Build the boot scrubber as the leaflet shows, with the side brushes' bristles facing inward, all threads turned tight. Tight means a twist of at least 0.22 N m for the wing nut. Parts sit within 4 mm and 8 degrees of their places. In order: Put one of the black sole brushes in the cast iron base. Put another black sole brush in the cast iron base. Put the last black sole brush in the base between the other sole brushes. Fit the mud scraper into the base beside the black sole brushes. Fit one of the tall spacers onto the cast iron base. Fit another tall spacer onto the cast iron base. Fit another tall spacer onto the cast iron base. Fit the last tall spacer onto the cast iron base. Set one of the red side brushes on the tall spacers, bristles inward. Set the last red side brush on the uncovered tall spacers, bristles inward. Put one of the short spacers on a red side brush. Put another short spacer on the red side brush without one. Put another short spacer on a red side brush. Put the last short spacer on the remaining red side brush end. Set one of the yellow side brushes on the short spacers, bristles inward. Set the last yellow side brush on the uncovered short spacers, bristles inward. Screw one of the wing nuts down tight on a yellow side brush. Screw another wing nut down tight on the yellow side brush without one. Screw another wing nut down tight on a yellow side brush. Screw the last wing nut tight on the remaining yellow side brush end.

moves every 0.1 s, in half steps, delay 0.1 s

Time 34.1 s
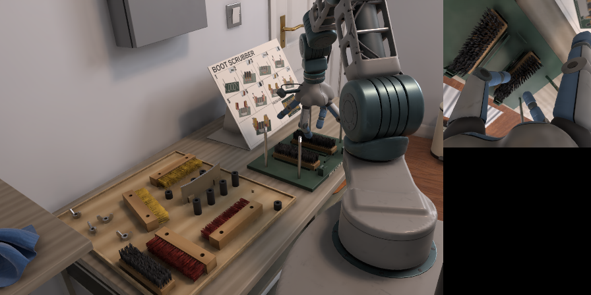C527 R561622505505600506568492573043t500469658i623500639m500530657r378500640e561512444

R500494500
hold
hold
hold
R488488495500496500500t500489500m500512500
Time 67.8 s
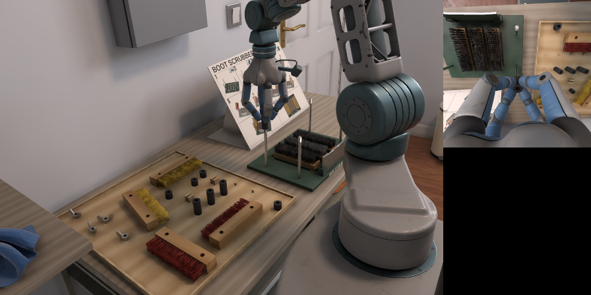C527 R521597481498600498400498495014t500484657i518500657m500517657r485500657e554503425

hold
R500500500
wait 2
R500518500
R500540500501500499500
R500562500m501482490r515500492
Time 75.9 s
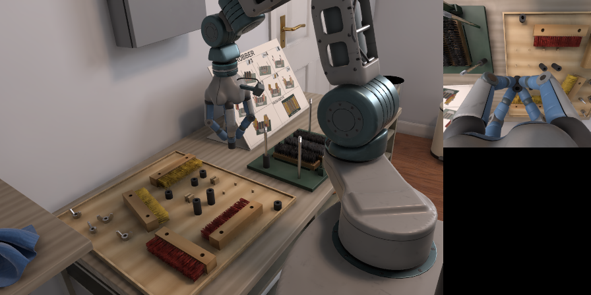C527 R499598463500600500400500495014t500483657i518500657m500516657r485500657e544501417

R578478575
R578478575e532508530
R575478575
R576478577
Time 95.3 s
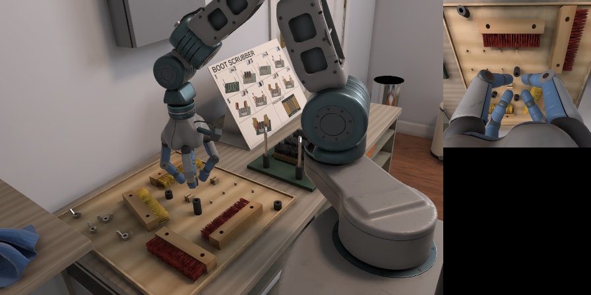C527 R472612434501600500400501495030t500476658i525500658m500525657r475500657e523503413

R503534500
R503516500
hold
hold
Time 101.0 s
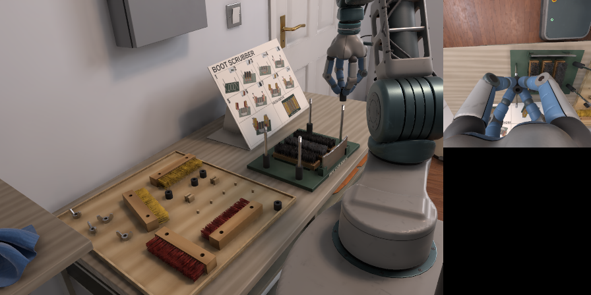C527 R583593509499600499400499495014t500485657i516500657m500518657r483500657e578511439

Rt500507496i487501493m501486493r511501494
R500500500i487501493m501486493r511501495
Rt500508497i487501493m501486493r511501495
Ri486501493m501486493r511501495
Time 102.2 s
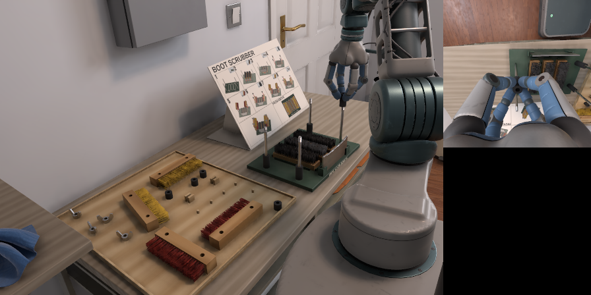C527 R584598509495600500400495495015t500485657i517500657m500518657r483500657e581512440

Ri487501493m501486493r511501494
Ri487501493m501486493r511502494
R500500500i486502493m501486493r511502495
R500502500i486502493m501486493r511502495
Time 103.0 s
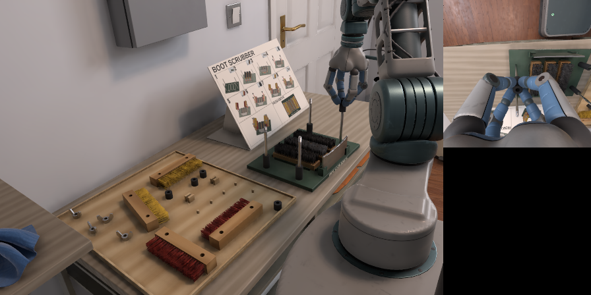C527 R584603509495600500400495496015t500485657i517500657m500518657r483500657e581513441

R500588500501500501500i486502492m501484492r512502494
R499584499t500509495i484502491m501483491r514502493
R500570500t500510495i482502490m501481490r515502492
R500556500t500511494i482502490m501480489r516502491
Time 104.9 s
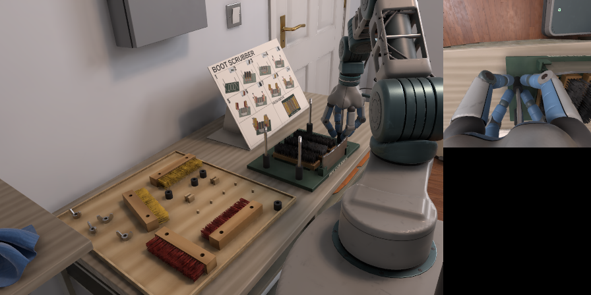C527 R584629509494600500400494495029t500477657i523500658m500525657r476500657e582522450

R500490500
R500472500r501500500
R499446499
R499420499e502472469
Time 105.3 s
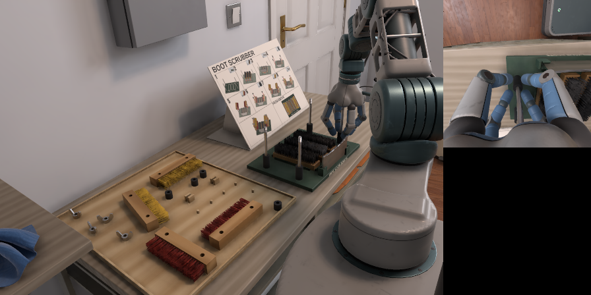C527 R584627509494600500400494495031t500475658i525500658m500525658r475500658e582521449

R500412500
R501416499
R500434500
R499454501
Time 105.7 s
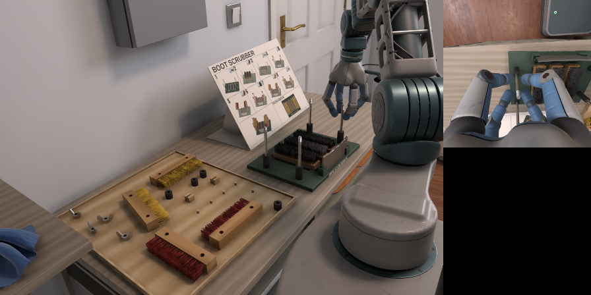C527 R584610509494600501400494496031t500475658i525500658m500525658r475500658e582515443

R500474500
R500488500
hold
hold
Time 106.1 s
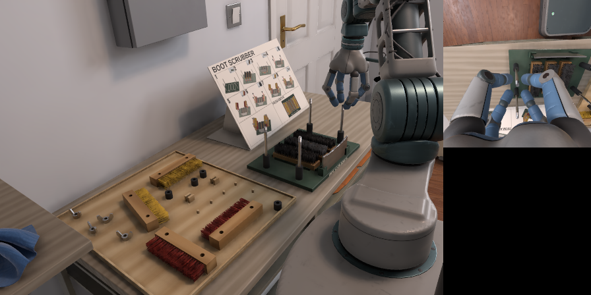C527 R584603509494600501400494496031t500475658i525500658m500525658r475500658e582513441

hold
R500482500t500489500i511500500m500511500r489500500
R499460499t500477500i523500500m500523500r477500500
R488434489499506499500t500468500i533500500m500533500r466500500
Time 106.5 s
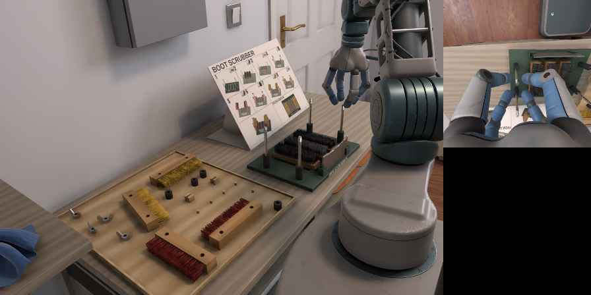C527 R584600509494600501400494496041t500470658i529500658m500529658r471500658e582513441

R474422477499512499500t500469499i532500499m500532499r468500499
R453440456499524499500i522500499m500522499r478500499
R434472435497534500500
R424500426497538500500
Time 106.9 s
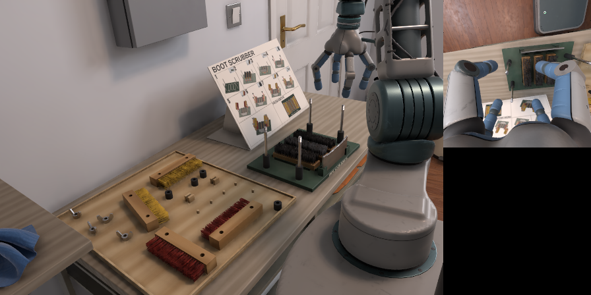C527 R577587502495600501400495509108t500436658i563500657m500563657r437500658e578507433

R422514425497538500500
R422518425496538498500e476480443
R424518426496538498500
R424518426497538500500
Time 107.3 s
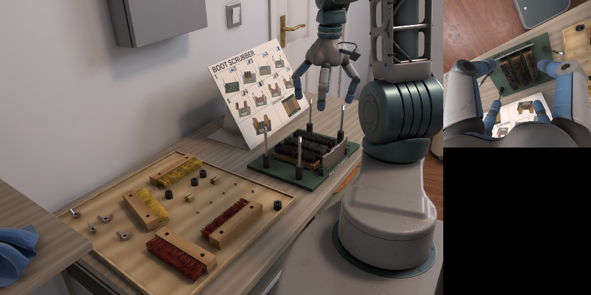C527 R560590486496600501407496536112t500434657i565500657m500565657r435500657e572501419

R421520426497538500500
R422520425497538500500
R424520426497538500500
R424518426497538500500
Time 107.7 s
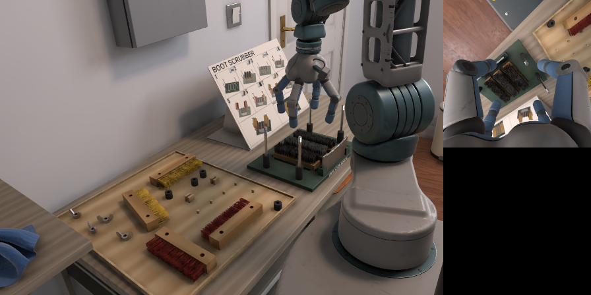C527 R544594470497600501421497561112t500434657i565500657m500565657r435500657e567499409

R424518426497538500500
R424518426497540500500
R424518426497540500500
R422520425497538500500e488502487
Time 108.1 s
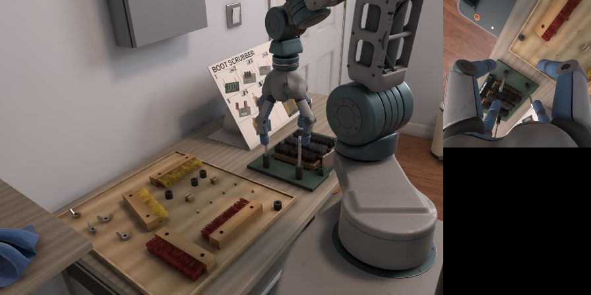C527 R528598455498600501442498581112t500434657i565500657m500565657r435500657e563499400

R422520425497538500500e494500502
R424518426499538499500e495500515
R424518426499538499500e486498523
R422524427499538501500e471496528
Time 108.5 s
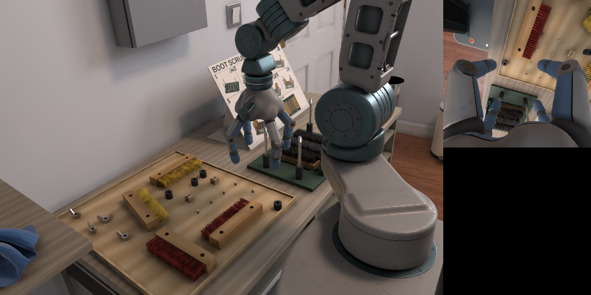C527 R514602441499600501463499593112t500434657i565500657m500565657r435500657e561499400

R425532430499536501500e454496530
R437550441499532501500e437500532
R452568455499524501500e424506532
R472578471499514501500e426512528
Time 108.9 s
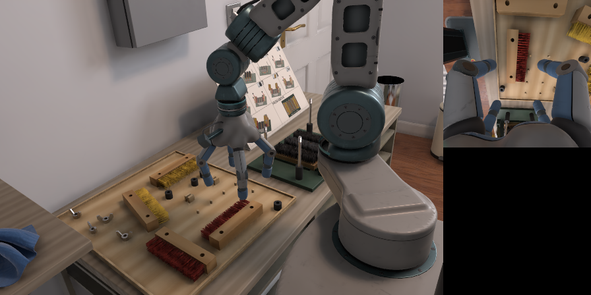C527 R499609426500600501489499599112t500434657i565500657m500565657r435500657e551499406

R488574487499506501500e439520522
R497556497e461520516
R499536501e478518511
R501518501
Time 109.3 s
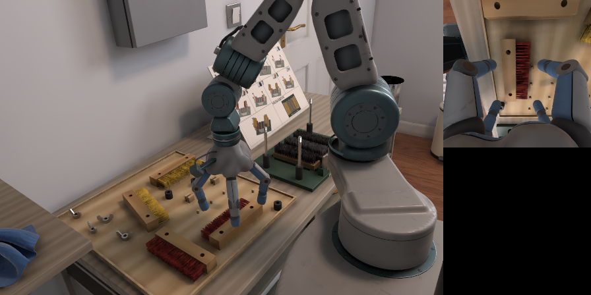C527 R495624422501600500496500600112t500434657i565500657m500565657r435500657e537502410

hold
hold
hold
R501518501
R504534502499502501500e484516509
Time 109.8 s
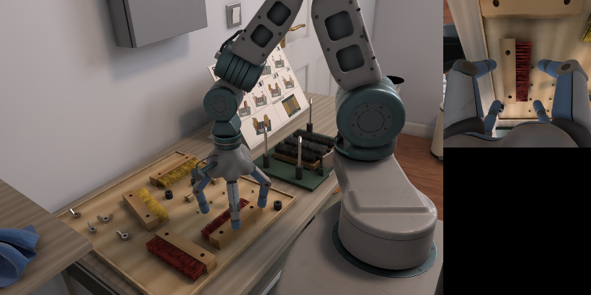C527 R495626422500600500496500600112t500434657i565500657m500565657r435500657e536503411

R504536502
R503528500
R499516499
R500506500
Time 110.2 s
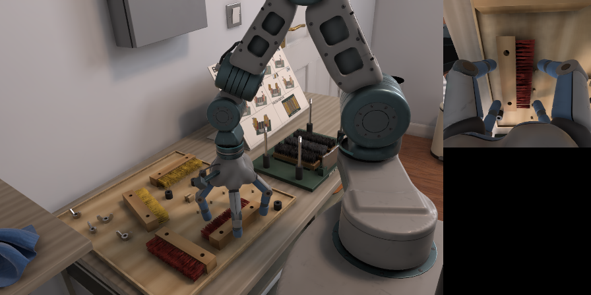C527 R496633422500600500497500600112t500434657i565500657m500565657r435500657e532506413

hold
R500500500
hold
hold
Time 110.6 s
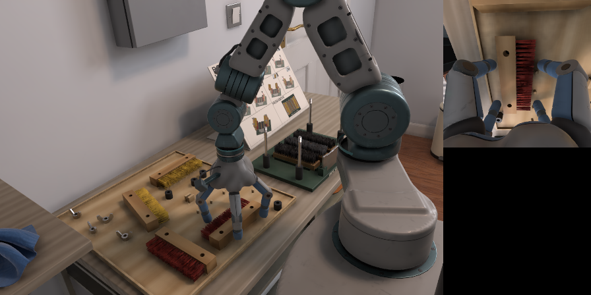C527 R496634422500600500497500600112t500434657i565500657m500565657r435500657e531507413

Rt500505500i494500500m500494500r505500500
hold
Rt500505500r505500500
Rt500505500i495500500m500495500r505500500
Rt500505500i495500500m500495500r505500500
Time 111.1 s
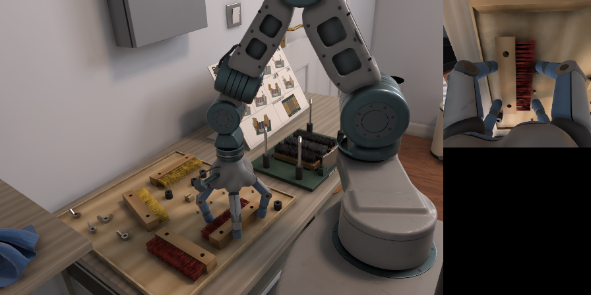C527 R495634422500600500496500600104t500438657i561500657m500561657r438500657e531507413

Rt500505500i495500500m500495500r505500500
Rt500505500i495500500m500495500r505500500
Rt500501500i495500500m500500501r505500500
Rt500499500i500500501r501500500
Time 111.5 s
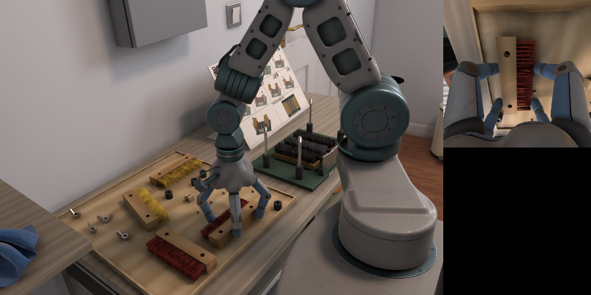C527 R495634422500600500496500600093t500444657i555500657m500556657r444500657e531507413

Rt500506499i492500499m500491499r508500499
Rt500512499i483500498m500481497r516500498
Rt500516498i475500495m500475495r523500496
R500496500i477500495
R501482501r522500495
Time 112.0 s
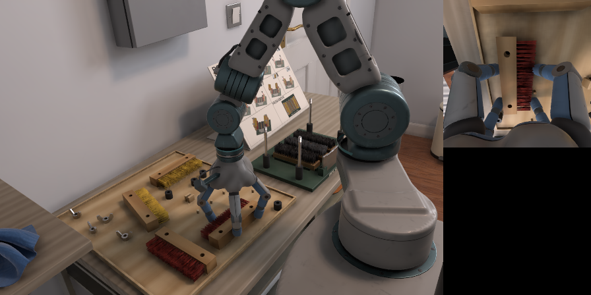C527 R495634422500600500496500600089t500446657i553500658m500554657r446500657e531507413

R503460503
R508434509500508500500
R514418519500518500500
R525428531500528500500
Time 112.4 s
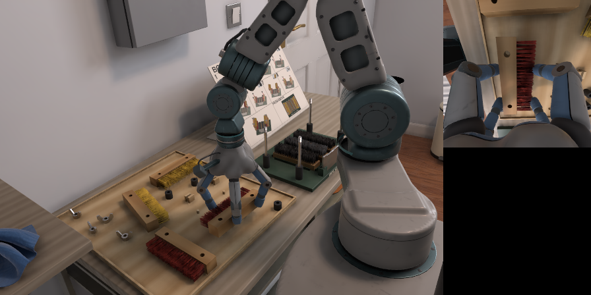C527 R497623424499600500500500600088t500446657i553500657m500553657r447500657e539503411

R530450540500534500500
R534466545499538499500
R534472545500540497500
R536472543501540499500
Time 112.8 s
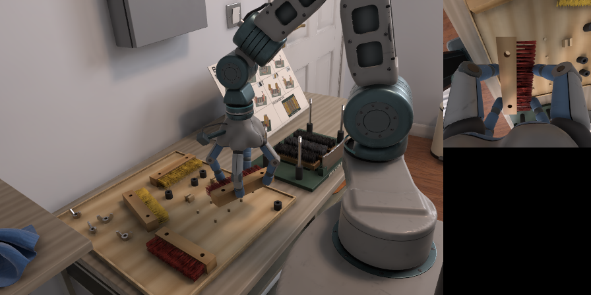C527 R503613432499600499525501597088t500446657i553500657m500553657r447500657e552500410

R536472543500540500500
R536472543500538500500
R534474545500538500500
R533474543500538500500
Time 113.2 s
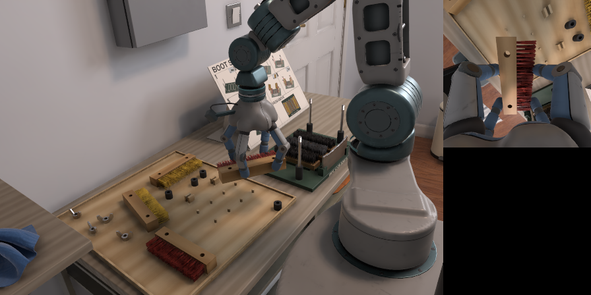C527 R511607441499600500552501586088t500446657i553500657m500553657r447500657e559499409

R534472545500538497500
R536472543500538497500
R534472545500540500500
R536474543500540500500
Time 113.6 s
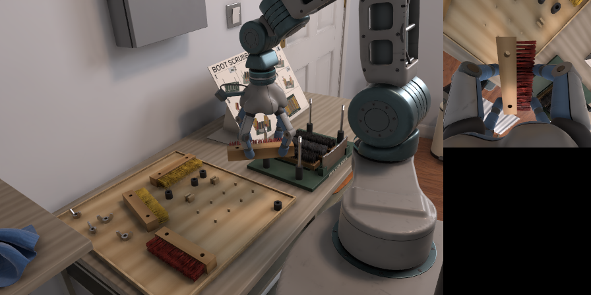C527 R518602451500600499574500567088t500446657i553500657m500553657r447500657e563499409

R533474543501538499500
R533472543501538499500
R536472543500538500500e515502508
R536472543500538500500
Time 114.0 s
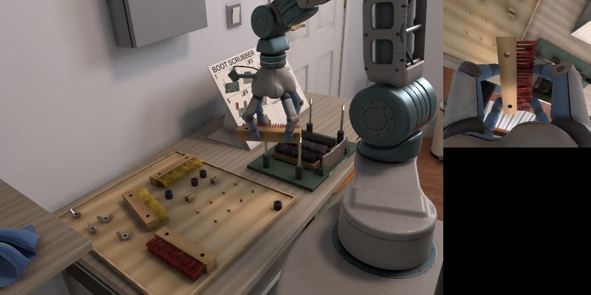C527 R525596460500600500590500543088t500446657i553500657m500553657r447500657e565499409

R536474543500538500500
R533474543501538499500
R532482542501536499500
R525508531500528500500
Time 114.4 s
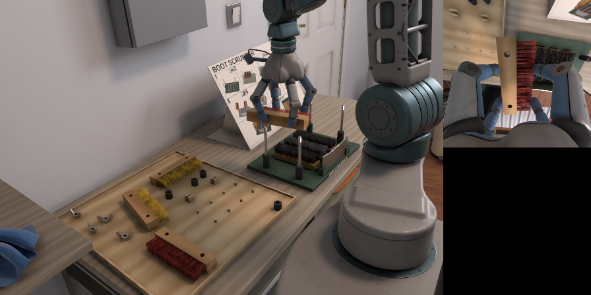C527 R532591468500600500598500520088t500446657i553500657m500553657r447500657e567500411

R516536521500520500500
R508542512
R503534503
R500518500
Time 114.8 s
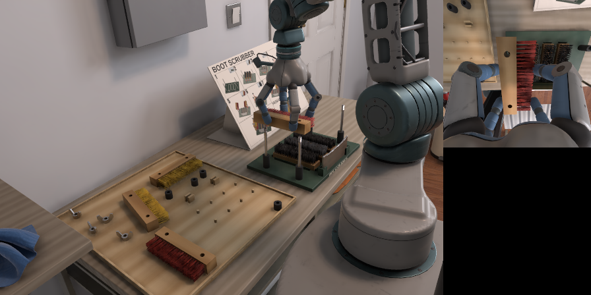C527 R536596473500600499600500504088t500446657i553500657m500553657r447500657e566500415

hold
hold
hold
R500500497503500497500
R503502497504500496500
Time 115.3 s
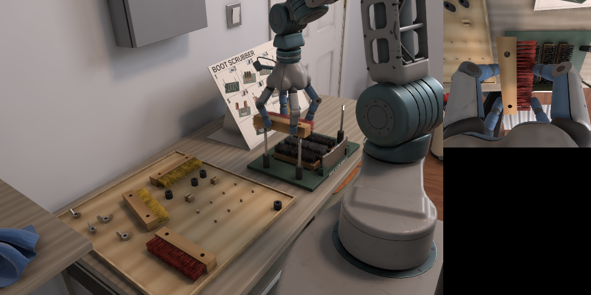C527 R536598473500600500600500505088t500446657i553500657m500553657r447500657e565501416

R503502495507500496500
R504504496506500498500
R500510497503500497500
R500514500
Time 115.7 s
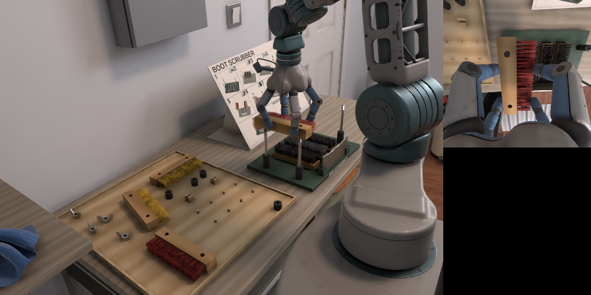C527 R536599472502600504600498505088t500446657i553500657m500553657r447500657e565500414

hold
hold
hold
R500518500
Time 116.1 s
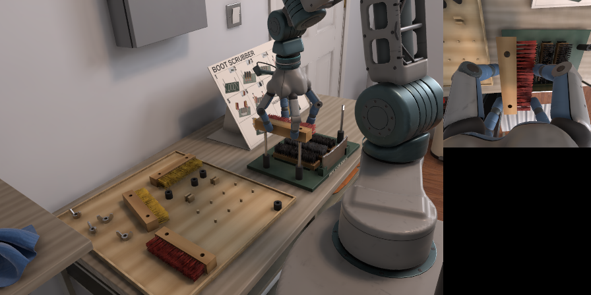C527 R536601472503600504600497504088t500446657i553500657m500553657r447500657e565500415

R500538500
R500560500
R500572500501500501500
R500570500
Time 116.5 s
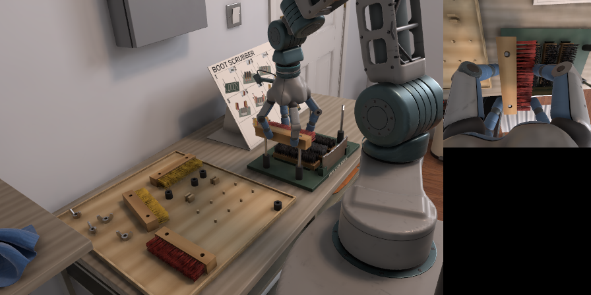C527 R536608472503600504600497505088t500446657i553500657m500553657r447500657e563501418

R500556500
R500536500
R499522499
R500510500
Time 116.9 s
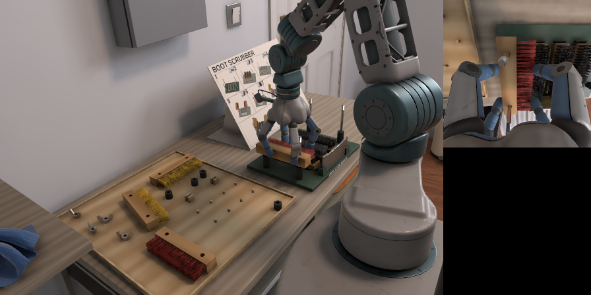C527 R536621473503600504600497504088t500446657i553500657m500553657r447500657e559504425

R501504499
hold
R500500500
hold
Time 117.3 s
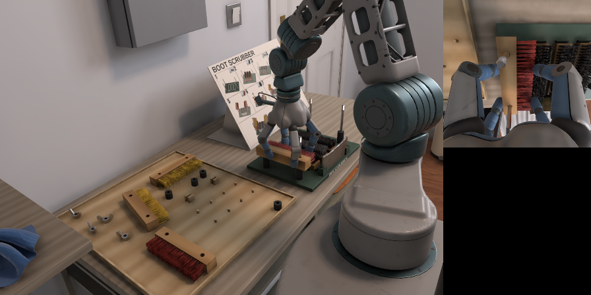C527 R536622472503600504600497504088t500446657i553500657m500553657r447500657e558505426

hold
Rt500512498i481499496m500481496r518499497
Rt500505499i492500499m500492499r508500499
Rt500499500i501500500m500501500r499500500
Rt500497500i503500500m500503500r497500500
Rt500495500i504500500m500505500r496500500
Rt500488500i512500500m500512500r488500500
Rt500488500i513500500m500512500r488500500
Rt500494500i509500500m500507500r492500500
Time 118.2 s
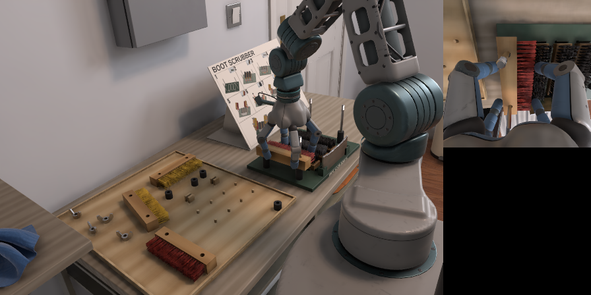C527 R536622472503600504600497504106t500437657i561500658m500562658r439500657e558505426

Ri502500500m500502500r498500500
Rt500502500
hold
R500486500
R500468500e517494480
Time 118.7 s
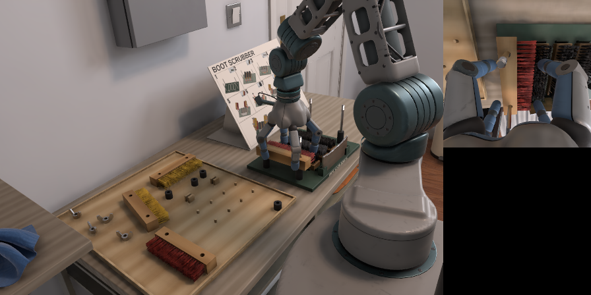C527 R536622472503600504600497504113t500434657i566500658m500566658r434500657e558505426

R500440500e526488466
R499418499
R485406492
R468410483
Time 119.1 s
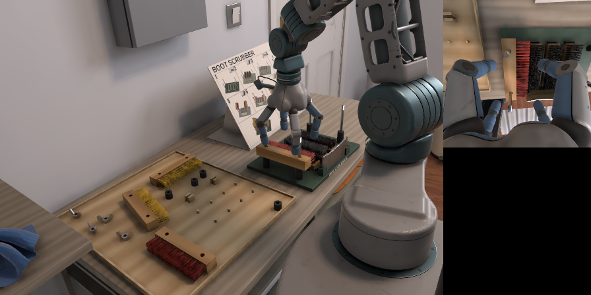C527 R536608472502600505600497504113t500435657i566500658m500566658r434500657e563502419

R442438468
R420472456497500500500
R408498448
R407512444497500500500
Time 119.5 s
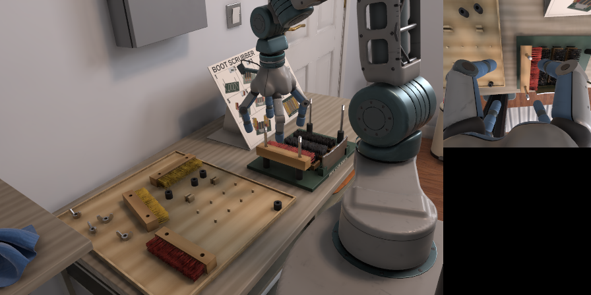C527 R523597465502600504600498504113t500435657i566500658m500566658r434500657e562500412

R410518441
R413520438499498501500
R415520434497498503500
R419518430
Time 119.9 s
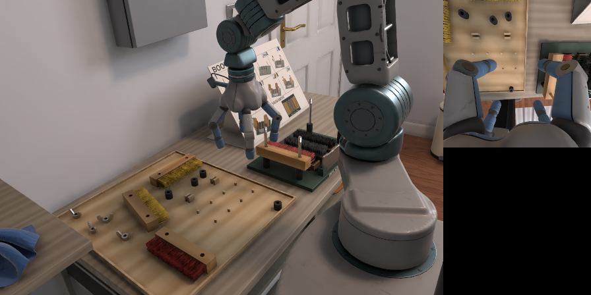C527 R504601452502600503600498505113t500435657i566500658m500566658r434500657e553500412

R424518426
R427518423499498501500e459506499
R431518419
R437518417497500503500
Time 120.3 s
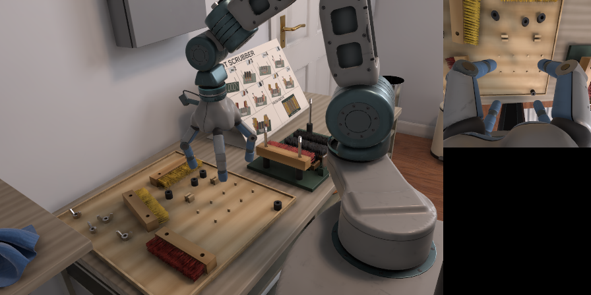C527 R488605436502600503600498505113t500435657i566500658m500566658r434500657e544500411

R439518413
R443518412
R455514422499498501500
R465510440
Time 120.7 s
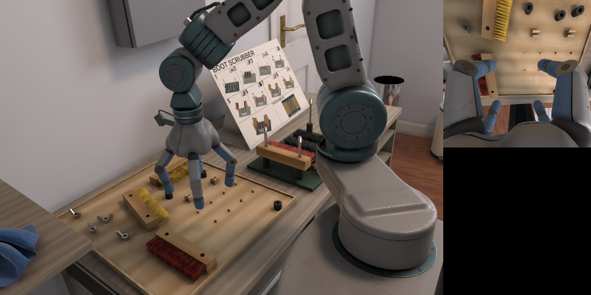C527 R476609418501600502600499505113t500435657i566500658m500566658r434500657e534501408

R472508450
R472512453e458490471
R467526441499500501500e435486448
R462544430e422492436
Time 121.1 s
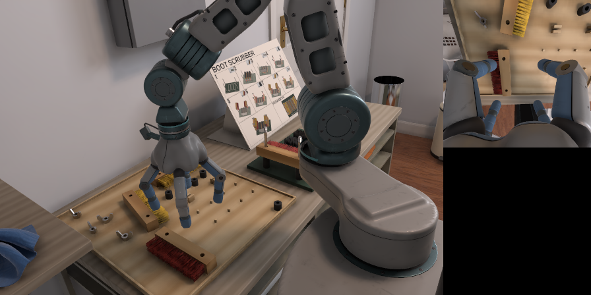C527 R469611407500600501600500506113t500435657i566500658m500566658r434500657e526501404

R472556445e419504451
R486558469500498500500e428510473
R495548488e448510490
R499534496
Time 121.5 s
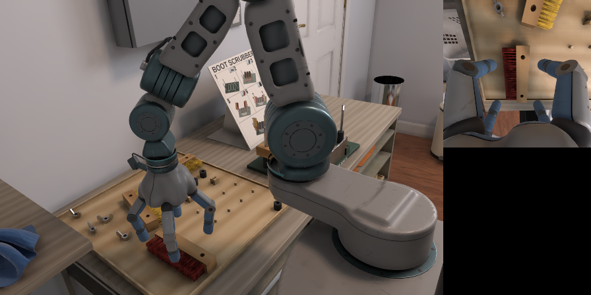C527 R464623397501600500600499506113t500435657i566500658m500566658r434500657e510501394

R500516500
hold
R501500501
hold
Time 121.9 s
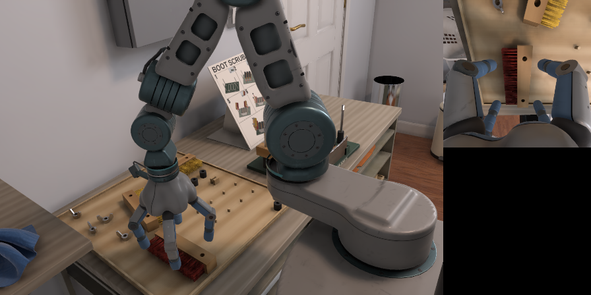C527 R464626397500600500600500506113t500435657i566500658m500566658r434500657e505502394

hold
R500516500
R501532499499500501500
R503536497
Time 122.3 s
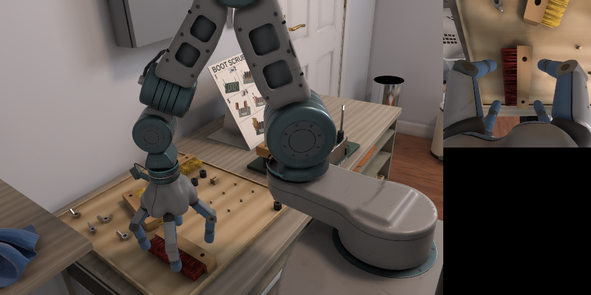C527 R464627397500600500600500506113t500435657i566500658m500566658r434500657e504502394

R501530499
R501516499
R500506500
hold
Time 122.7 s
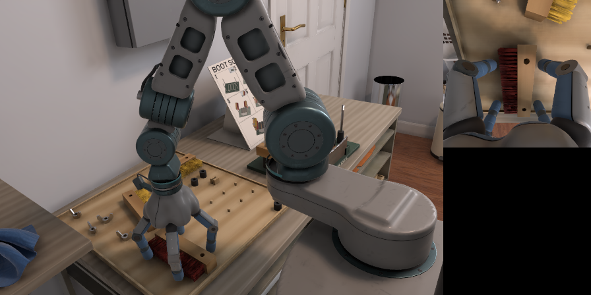C527 R464634396500600500600500506113t500435657i566500658m500566658r434500657e498504394

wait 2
Rt500506500i495500500m500495500r505500500
hold
Rt500506500m500495500r505500500
Rt500505500i495500500m500495500r505500500
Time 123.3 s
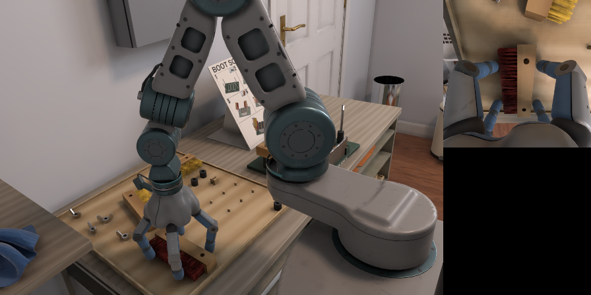C527 R464634397500600500600500507104t500440657i562500658m500563658r438500657e498504395

Rt500505500i495500500m500495500r505500500
Rt500505500i495500500m500495500r505500500
Rt500505500i495500500m500495500r505500500
Rt500500501i495500500m500495500r505500500
Rt500499500i500500499m500495500r505500500
Rt500503500i496500500
